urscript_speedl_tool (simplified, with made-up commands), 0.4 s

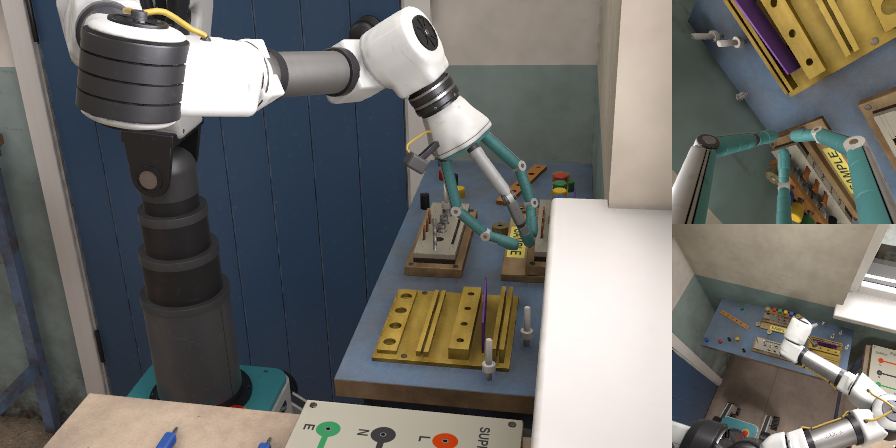R 209 495 1033, 50 86 -13, -14 23 96, 18, tips 0 -15 199, 13 8 200, -13 7 199. Base. Camera 569, -3 41 91, 100 7 0

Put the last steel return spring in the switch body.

speedl(in_tool([0.015, -0.115, 0.074, 0.04, -0.09, -0.08]), a=5)
rq_move(229)
set_thumb([0.000, 0.000, 0.000])
set_index([0.000, 0.000, 0.000])
set_middle([0.000, 0.000, 0.000])
set_base([0.000, 0.000, 0.000])
